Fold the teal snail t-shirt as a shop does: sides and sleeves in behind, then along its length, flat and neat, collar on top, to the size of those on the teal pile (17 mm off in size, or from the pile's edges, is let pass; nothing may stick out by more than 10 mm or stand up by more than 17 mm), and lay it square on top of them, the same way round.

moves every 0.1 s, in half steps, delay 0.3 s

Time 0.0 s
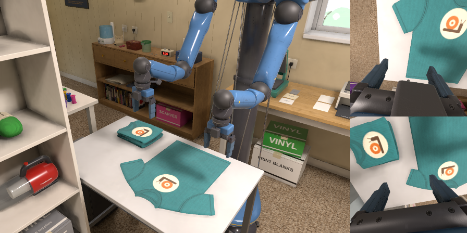C528 R466645529500600500577500437094e512610589 L546659474500600500423500564094e599616532

hold
B500500497
B500501488
B499502475
B499502463
B499503453
B499504444
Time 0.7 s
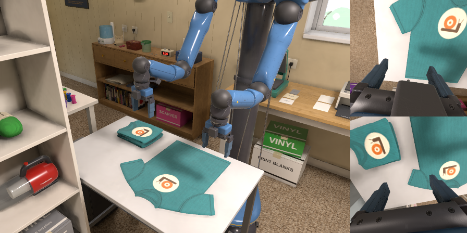C528 R464645532500600500576500435094e512610591 L543659475500600500424500565094e598616532

B499504436
B499504431
B499505427
B498505425
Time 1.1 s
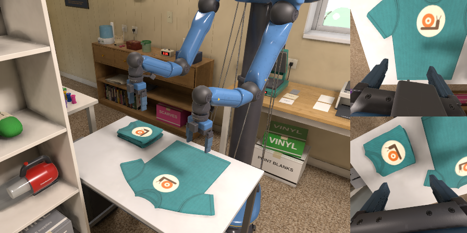C528 R455645553500600500565500424094e511610602 L524659485500600500435500576094e588616532

B498505426
B498505428
B499505432
B499504439
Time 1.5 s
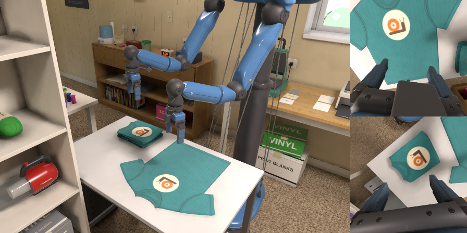C528 R447645585500600500546500411094e513610620 L499659504500600500454500589094e572616535

B499503448
B499502457
B500502467
B500502479
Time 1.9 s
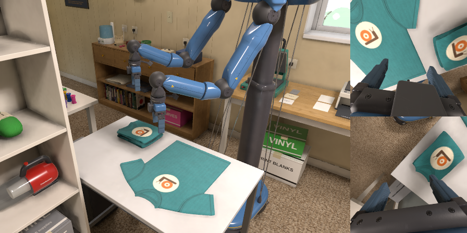C528 R447645615500600500527500404094e519610637 L481659525500600500473500596094e559616541

B500501491
hold
hold
R508506480500496500460 L495498495500496500460
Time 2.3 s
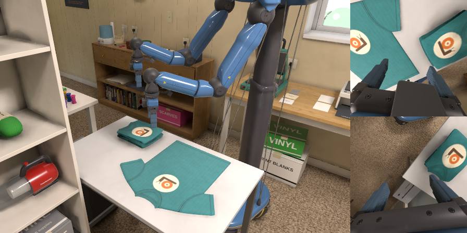C528 R449645628500600500518500402094e523610644 L475659535500600500482500598094e553616545

R515512461500492500460 L488496490500492500460
R521514449500488500460 L483494485500488500460
R526514442500486500500 L482494481500486500500
R531514437500486500500 L479494477500486500460
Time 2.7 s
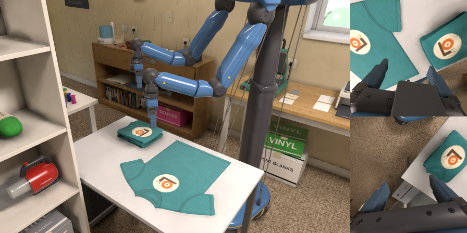C528 R450646624500600500520500402094e523611644 L474659534500600500480500598094e552616544

R535514435500486500460 L479496477500484500467
R538514434500484500469 L478494478500484500500
R542512433498482500500 L478494478500484500500
R544510431498480500500 L475492476500482502500
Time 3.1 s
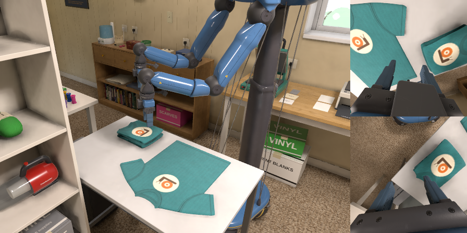C528 R456649611500600500530500405062e527612639 L470657530500600500469500595054e548614543

R548510430500480500500 L473492475500480502500
R552510431500482500500 L472492473500480500500
R552508431500482498500 L474492472500480500500
R555506433500480498500 L474492472498480500500
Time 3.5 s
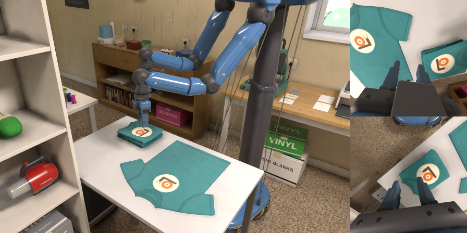C528 R465652596500600500544500410038e532613634 L464656524500600500457500590042e542610540

R555504435500480500500 L473494475498480500500
R558504438500480500500 L473492475500482500500
R558502440498480500500 L473492475500482500500
R556500443498482500500 L475492474500482502500
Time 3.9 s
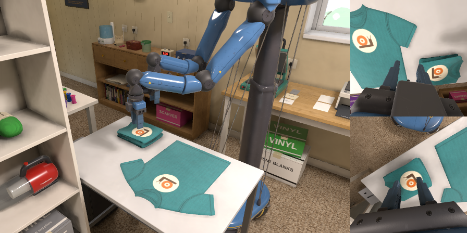C528 R477654581500600501557500418038e537614629 L458655518500600500443500582042e536605537

R555498447500482498500 L477494476500482502500
R554496451500482498500 L478494478500482500500
R551494458500484500500 L478492478500484500500
R550494462500486500500 L480494479500486500500
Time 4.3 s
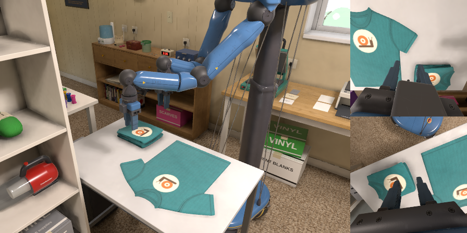C528 R489654567500600500568500427038e542615625 L452654513500600500432500573042e530599533

R547492467500486500500 L481494483498486500500
R542492474500488500500 L483494485498488500500
R537492481498490498500 L487496486500492502500
R522494490 L495498493500494502500
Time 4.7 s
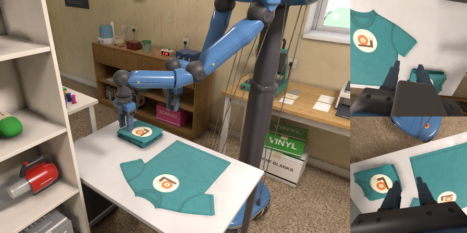C528 R500653558500600501576501436038e546614621 L447653508500600500423500564042e525593530

L498498498500498500500
R500500500500500500500
hold
L500500502
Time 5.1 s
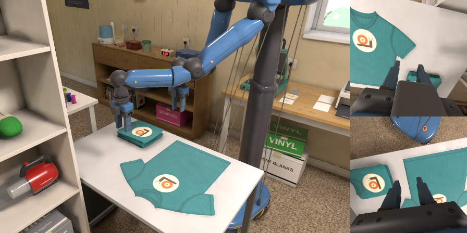C528 R507652554500600500580500440038e548614619 L445652506500600500420500560042e522589529

hold
hold
L500498502
hold
L500500502
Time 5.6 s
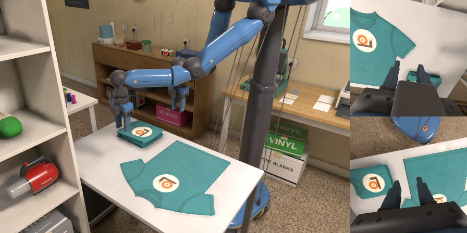C528 R507652554500600500580500440038e548614619 L445652506500600500420500560042e521588529

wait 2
R502502500 L500502500
R502510500e500510500 L500510500e500510500
R500522502e500524500 L500520500e500524500
R500532502e500536500 L500532500e500536500
R500542500e500540500 L500542500e500540500
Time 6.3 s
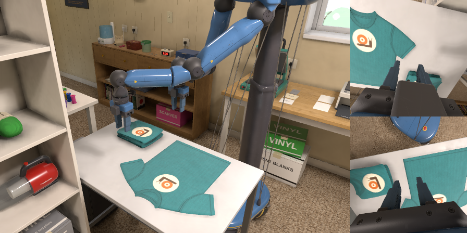C528 R507652554500600500580500440038e548614619 L445652506500600500420500560042e521588529

R500550498e500542500 L500550500e500540500
R500548500e500542500 L500548500e500540500
R500542502e500542500 L500542500e500542500
R500542500e500542500 L500542500e500542500
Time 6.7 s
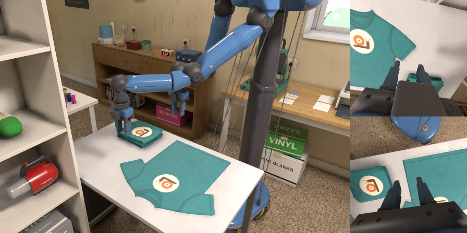C528 R507659554500600500580500440038e548621619 L445659506500600500420500560042e521595529

R502542500e500542500 L500542500e500542500
R502540500e500542500 L500540500e500542500
R500540500e500540500 L500540500e500542500
R500538500e500540498 L500538500e502542500
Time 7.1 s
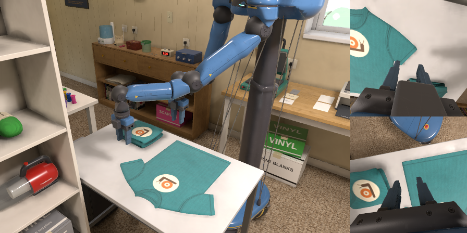C528 R507670554500600500580500440038e549631620 L445670506500600500420500560042e521604529

R500540500e500540500 L500540502e500542500
R500540500e500540500 L502540502e500542500
R500538502e500540500 L502538500e500540500
R500536502e500540500 L500536500e500540500
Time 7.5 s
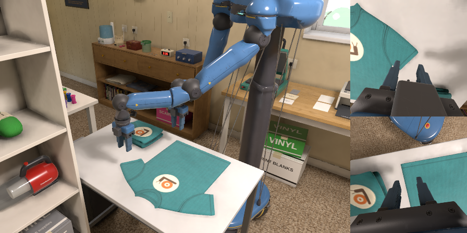C528 R507679554500600500580500440038e549640620 L445679506500600500420500560042e521614529

R500538500e500540500 L500538500e500540500
R500540500e500540498 L500540500e500540500
R500536500e500540498 L500536500e500540500
R502528500e500538498 L500528500e500542500
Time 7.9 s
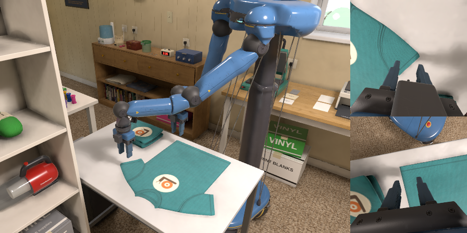C528 R507688554500600500580500440038e549649620 L445688506500600500420500560042e521623529

R502518500e500528498 L500518500e502530500
hold
R500500500
hold
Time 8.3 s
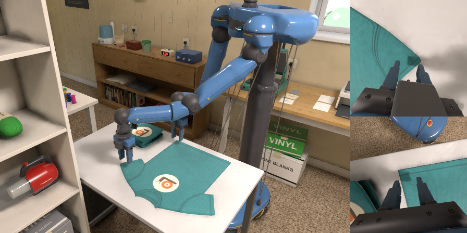C528 R507696554500600500580500440038e548658619 L445696506500600500420500560042e521632529

hold
hold
R500506500 L500506500
R500512502 L502512502
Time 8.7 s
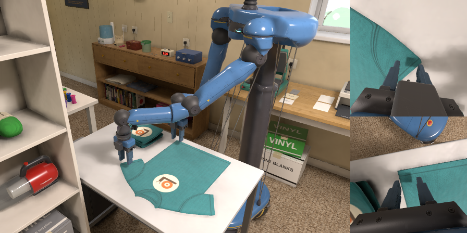C528 R507697554500600500580500440038e548659619 L445697506500600500420500560042e521633529

R500516502 L502514502
R500518502 L500518500
R500518502 L500518500
R500520502 L500518500
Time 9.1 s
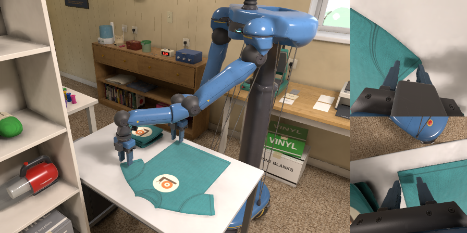C528 R507698554500600500580500440038e549660620 L445698506500600500420500560042e521633529

R502520502 L500520500
R502518502 L500518500
R500516502 L502516500
R501518504502500500500 L502518500
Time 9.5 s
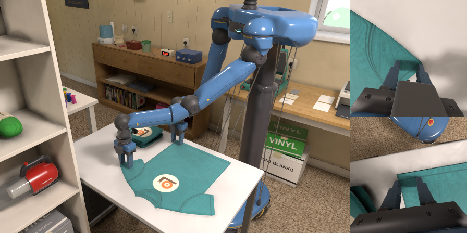C528 R507703555500600500580500440038e549660621 L445703506500600500420500560042e521633529

L502518500
R500518502
hold
hold
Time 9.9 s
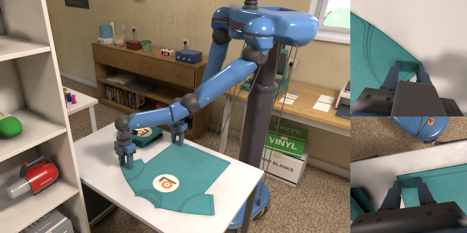C528 R507704555500600499580500440038e549660621 L445704506499600500420499560042e520631528

R500512502 L502510500
R500506502 L502506500
R500504502 L502504500
hold
hold
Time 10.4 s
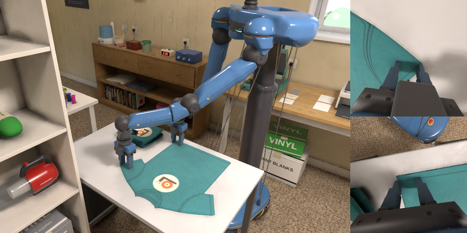C528 R507704555500600499580499440038e549660621 L445704506499600500420500560042e520631528

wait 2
R500504502500500500494 L502504500500500498493
hold
L502504500500500500500
hold
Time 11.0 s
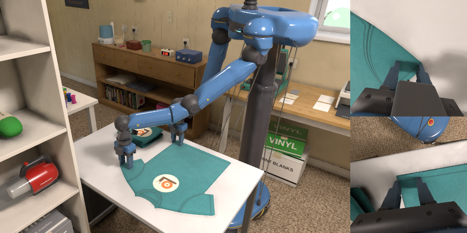C528 R507704555500600500580500440038e549660621 L445704506500600500420500560042e520632528

R500504502502500502500
hold
hold
R500506502500500500494 L502504500500500500493
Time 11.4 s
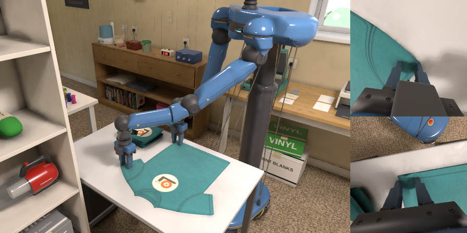C528 R507704555500600499580499440032e549660621 L445704506500600500420500560035e521632528

hold
R500504502502500500500
L502504500500500498504
hold
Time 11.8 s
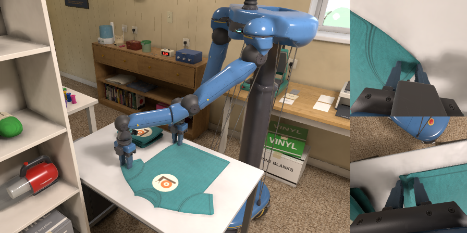C528 R507704555500600500580500440026e549660621 L445704506499600500420500560035e521632528

L500504502
R500504502500500500494 L500504502500500500492
hold
hold
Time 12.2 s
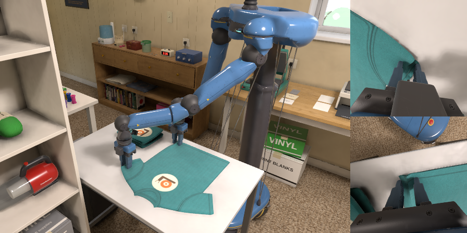C528 R507704555500600500580500440026e549660621 L445704506500600500420500560028e520632528

hold
hold
hold
R498504502502500500494 L502504500500500500493
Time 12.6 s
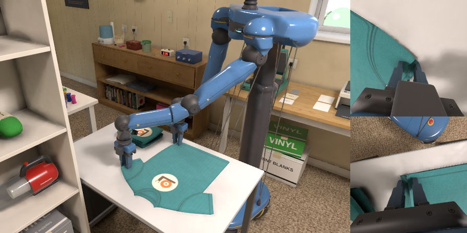C528 R507704555500600500580500440020e549660621 L445704506500600500420500560027e521632528

hold
R500506500502500500497
hold
hold
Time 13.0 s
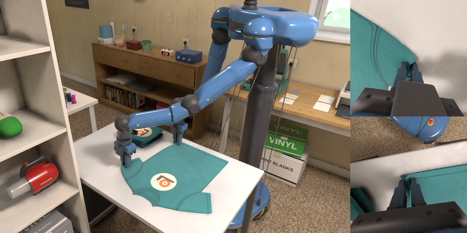C528 R507704555500600500580500440015e549660621 L445704506499600500420500560014e521632529

R500504502500500500496 L502504500500500498495
hold
L500504500502500500497
hold
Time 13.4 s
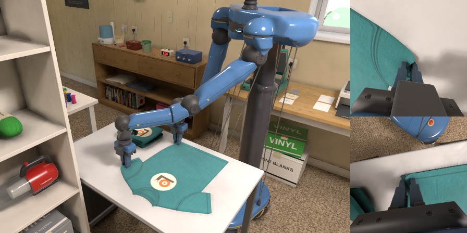C528 R507704555500600500580500440012e549660621 L445704506499600500420500560014e521632529

L502504500500500500504
R500506500500500500493 L502504500500500498495
hold
L500504500500500500500
